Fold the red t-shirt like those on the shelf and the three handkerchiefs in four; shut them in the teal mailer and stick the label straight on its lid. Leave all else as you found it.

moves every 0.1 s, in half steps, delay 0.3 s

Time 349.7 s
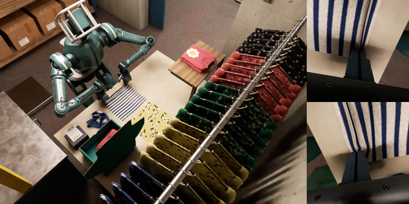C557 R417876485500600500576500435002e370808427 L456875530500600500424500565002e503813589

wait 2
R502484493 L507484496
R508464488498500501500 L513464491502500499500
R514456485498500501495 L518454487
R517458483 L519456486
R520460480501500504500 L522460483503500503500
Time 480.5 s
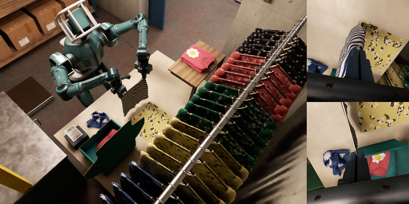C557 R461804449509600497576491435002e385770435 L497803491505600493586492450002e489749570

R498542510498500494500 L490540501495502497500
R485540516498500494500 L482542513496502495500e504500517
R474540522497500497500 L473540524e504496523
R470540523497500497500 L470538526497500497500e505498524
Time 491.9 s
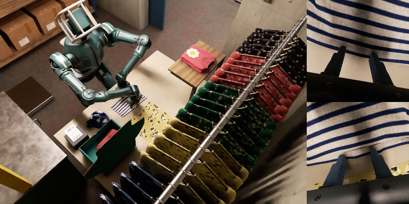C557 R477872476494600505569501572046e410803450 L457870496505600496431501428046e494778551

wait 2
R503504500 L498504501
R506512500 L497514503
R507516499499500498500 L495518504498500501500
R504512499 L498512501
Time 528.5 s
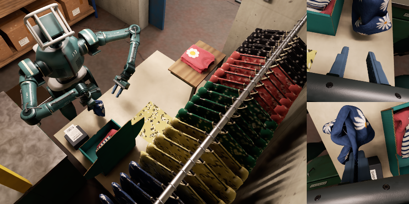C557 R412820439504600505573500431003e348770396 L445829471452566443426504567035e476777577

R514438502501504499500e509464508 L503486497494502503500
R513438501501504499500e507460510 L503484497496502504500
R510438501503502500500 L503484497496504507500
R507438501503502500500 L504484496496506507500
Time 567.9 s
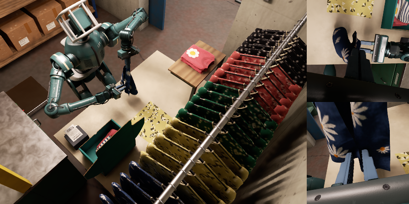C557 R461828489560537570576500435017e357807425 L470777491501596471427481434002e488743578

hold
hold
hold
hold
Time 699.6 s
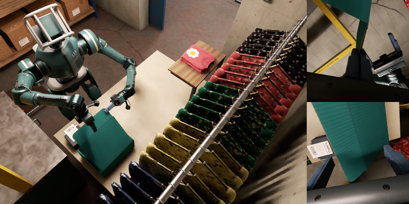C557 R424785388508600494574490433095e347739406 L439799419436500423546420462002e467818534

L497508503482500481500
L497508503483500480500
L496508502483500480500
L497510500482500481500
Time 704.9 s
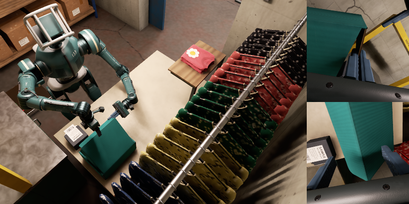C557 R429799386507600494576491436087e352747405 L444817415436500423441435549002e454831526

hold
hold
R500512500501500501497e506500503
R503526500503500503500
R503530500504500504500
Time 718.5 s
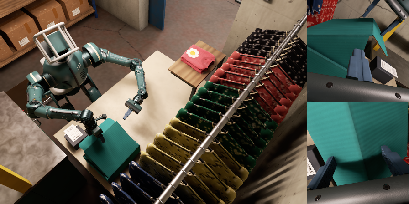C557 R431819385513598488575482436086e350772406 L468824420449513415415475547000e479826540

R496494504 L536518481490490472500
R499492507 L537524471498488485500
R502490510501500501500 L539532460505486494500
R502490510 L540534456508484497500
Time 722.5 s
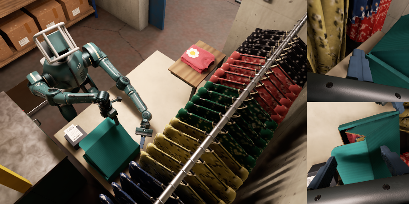C557 R453807407512599491575485436084e376772427 L495851382486531406401500515000e459823494

L500500500
hold
hold
R499506499 L499500501499500501500
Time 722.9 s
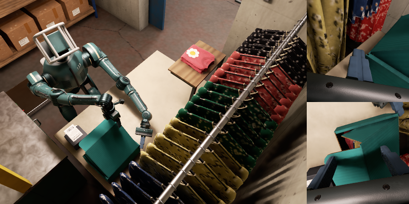C557 R454811406512599491575485436084e377773427 L495851382486531406401500515000e458823494

R499510499499500499500 L496500502
R497512500 L494500503
R497512503499500499500 L490500505500502500500
R496512504499500499500 L490500508500504500500
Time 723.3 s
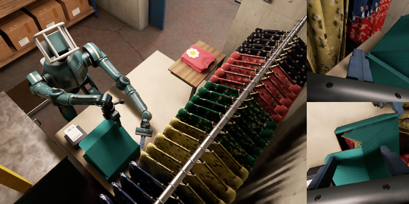C557 R454811406512599490575485436084e376773426 L495851383486531406401500515000e459824495

R496512504499500499500 L489500506
R496512504497500497500e484488488 L489502506501506501500
R496510504496500496500 L488500508500506500500
R494510503497500494500 L486500509500506500500
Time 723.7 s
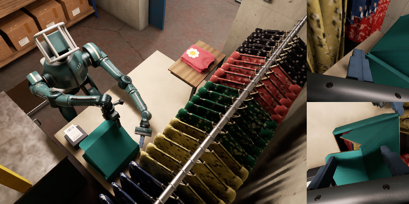C557 R453814407513599489575483436084e373773423 L494851384484531406401500516000e462826499

R494510503497500494500 L486500509500508500500
R494510503496500496500 L485500508500508500500
R496510504494500495500 L485500508499508501500
R496508504495500493500 L486500509499508501500
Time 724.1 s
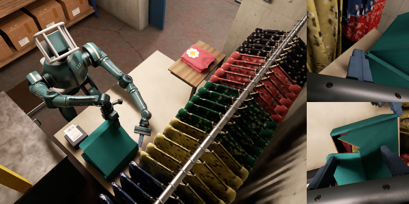C557 R452816408515598487575480436084e369770420 L491851385481531407402500520000e463826501

R494508503495500493500 L485500511500506500500
R497508503494500492500 L483500509500506500500
R497508503493500493500 L483500509501508501500
R496506504493500493500 L483500509501508501500e509496511
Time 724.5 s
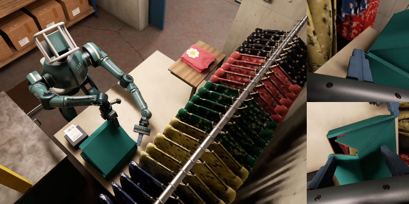C557 R451818409519597484574475437084e365769417 L489851387476530408403500525000e465828503

R496506504494500492500 L483500509500506500500
R497506503494502492500 L483500509500506500500
R499506501494502492500 L483500509500506500500
R500504500
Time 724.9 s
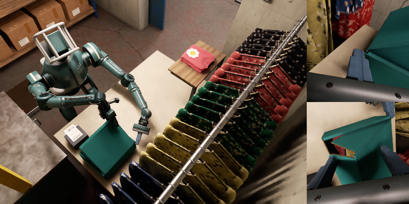C557 R450819410524595480573469439084e361768415 L487851389473531409404500529000e467828506

hold
hold
R500508500499500499500
R499514501497500497500
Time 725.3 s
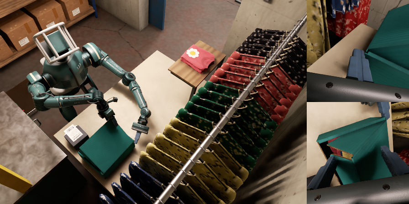C557 R449820411527593477571465439084e359767415 L485851391471531409405500531000e467828508

R499518501
R499516501497500497500e496496499
R499516501497500497500e496496499
R499516501e496498499
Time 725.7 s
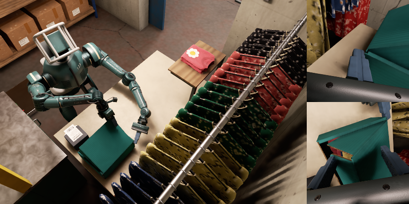C557 R448822411528593476571464440084e359767414 L485851391471531409405500531000e467828508

R497518500497502497500
R499516501
R499516501498500496500
R500516500497500494500
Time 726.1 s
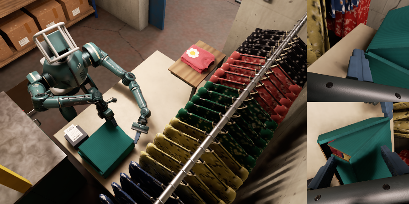C557 R447825412529593475571462440084e358767414 L485851391471531409405500531000e467828508

R500516500
R500516500
R500518500
R500518500497500497500
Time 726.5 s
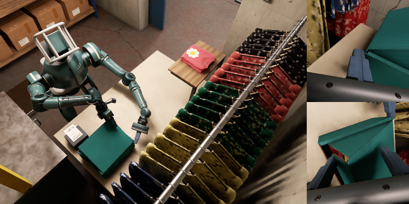C557 R447828413531591474570460441084e357767413 L485851391471531410405500531000e467828508

R500516500
R500516500
R501516499499502499500
R501516499
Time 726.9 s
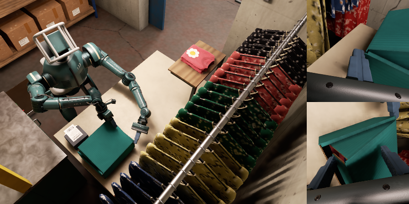C557 R446832413532591473570459441084e357768412 L485851391471531410405500531000e467828508

R501510499
hold
hold
R501506499497500497495
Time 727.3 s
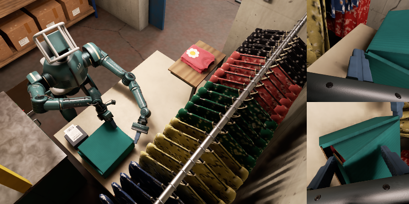C557 R446835414532591473569458441084e357769412 L485851391471531410405500531000e467828508

R500510500
R499510499
R499510499499502499496
R499512499
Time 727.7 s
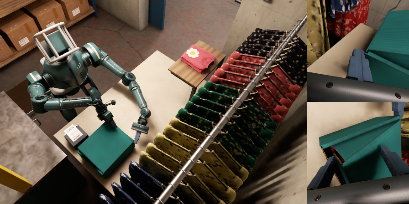C557 R445836414532591472569458442080e357769411 L485851391471531410405500531000e467828508

R500512500
R501510499
R501510499
R501512499
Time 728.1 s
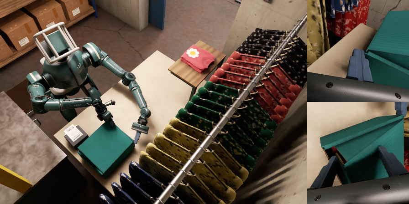C557 R445838415532590472569457441076e357769411 L484851391471531410405500531000e467828508

R501512499
R501508499
hold
hold
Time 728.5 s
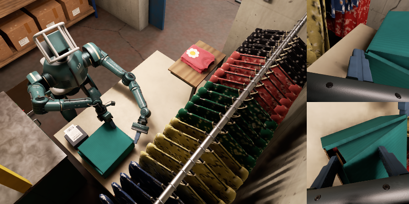C557 R444840415532590472569457441076e357770411 L484851391471531410405500531000e467828508

R500500500501500501506e500496503
R499500501506500505514e499498501
R497500503506500505500
R497502503506500505500
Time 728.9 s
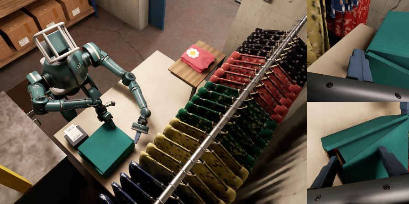C557 R444841415532590472569457441077e357770411 L484851391471531410405500531000e467828508

R496502502507500507500
R494500503506500508512
R493500505505500507500
R495502506505500507500
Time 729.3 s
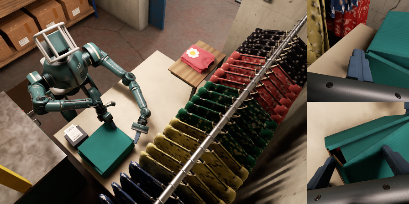C557 R443841416528593477571464439090e357771411 L484851391470531410405500531000e467828508

R493502505506500508500
R495500506507500507507
R493504507507500507500
R495504506505500507500
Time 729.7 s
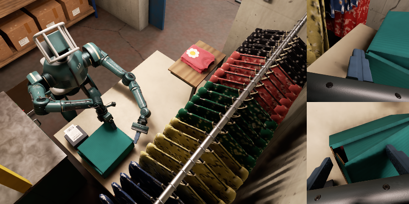C557 R442841417523595481572470438103e358772411 L484851391470531410405500531000e467828508

R496504504503500506500
hold
R499502501
hold
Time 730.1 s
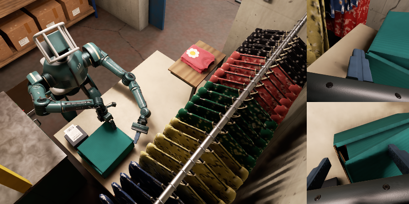C557 R441841418518597484574476437110e359773411 L484851390470531410405500531000e467828508

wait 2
R499504501501500501500
R499508501504500504500
R497510503506500505500
R497512503505500507500 L500500500
R497514503505498507500
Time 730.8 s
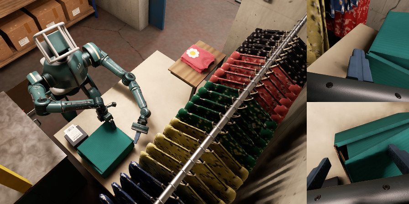C557 R441841418518597485574477437110e359773410 L484851391470531410405500531000e467828508

R499512501504498504500
R499510501504500504500
R499512501504500504500
R499514501504500504500
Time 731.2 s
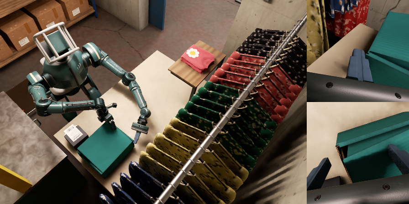C557 R440843418514598488575482436109e360775410 L484851391470531410405500531000e467828508

R499512501
R500510500502500504500
R500510500
R500512500
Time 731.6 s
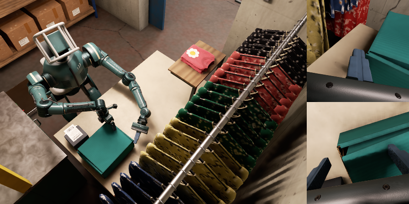C557 R440845419512599491575485436109e361777410 L484851391470531410405500531000e467828508

R500512500
R500510500
R500510500
R500510500e503498503
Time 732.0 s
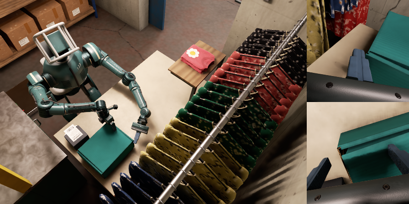C557 R440847419510599491575486436109e362778410 L484851391470531410405500531000e467828508

hold
hold
hold
hold
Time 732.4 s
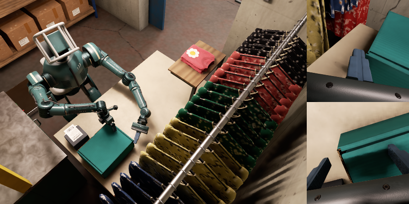C557 R439849419510599491575486436109e362777410 L484851391470531410405500531000e467828508

hold
R500478500 L512490522
R499458501499498499492 L525480544501502501500
R496450502498500496500 L525472555504502498500
R492458500498500496500 L514468550508504497500
R487466499497500497492 L502466548514506494500
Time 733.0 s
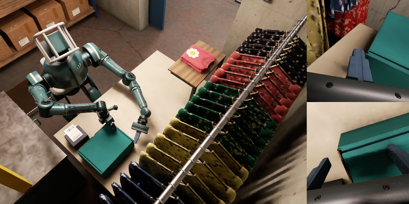C557 R439846419510599491575486436109e361776410 L486850394470531410405500531000e470828512

R482472499497500497500 L492462547520508493500
R480472498496500496492e473476497 L488460549524508492500e523442537
R480474498496500496500e474476498 L488460549522508490500e520440532
R481474497496500496495e473480497 L490460550522508490500
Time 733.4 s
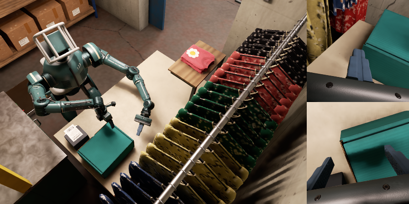C557 R437837419513599489575483436093e357771410 L488842405468539414406500535000e476821523

R481474497496500496500e473484497 L489460547522508490500
R477474495497500494492e469484496 L489460544524506489500
R474476496497500494500 L486464542522504488500
R467478492494500495492 L480470536522500482500
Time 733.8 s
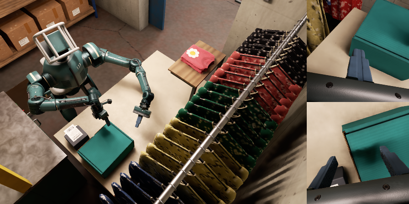C557 R433831418517598486574478437080e351767409 L486833416467555423408500540000e480809529

R463478490493500493500 L477478531520496478500
R458478489494500492492 L479480526520494475500
R458480489494500492500 L479480526520492475500
R458480489491500492492 L477478528520492475500
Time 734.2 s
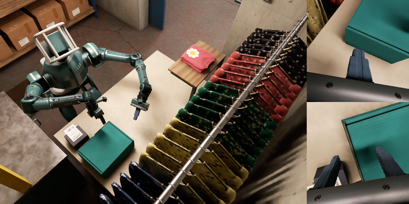C557 R427826417521596482573473438064e342764407 L482826424474571434409504541000e480799533

R461480489493500493500e450488498 L480480528519494476500
R477488493496500496492 L488488516512496487500
hold
hold
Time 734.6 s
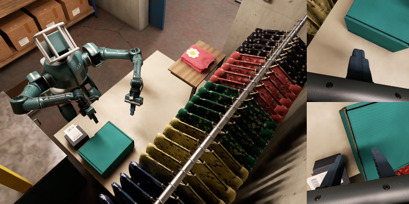C557 R418821415527593477571464440048e330761406 L477821430492583445409516538000e479790535

hold
R499500501
hold
B499500500
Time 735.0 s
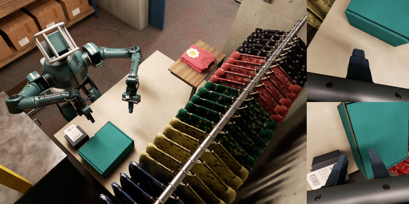C557 R416820414528593476571463440040e329761406 L477821432496585448409518537000e479789534

B493499500
B481497500
B466495500
B454494500
